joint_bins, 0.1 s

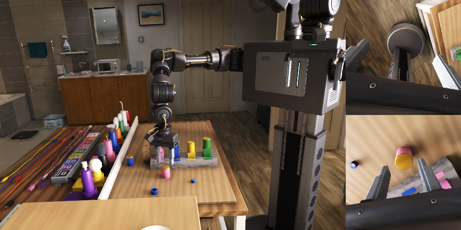R joints 95 27 -117 89 -65 5 126, 558 -240 88, 0 1 -100, 44 -90 -1, 47. L joints 152 32 -118 127 -65 46 -164, 380 220 433, 0 0 -100, 23 -97 0, 110. Torso joints 764. Base. Camera 1113 508 580, -60 -74 -30, -77 64 -5

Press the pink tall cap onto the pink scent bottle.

128 128 128 128 128 128 128 110 128 128 128 128 128 128 128 255 128 128 128 128
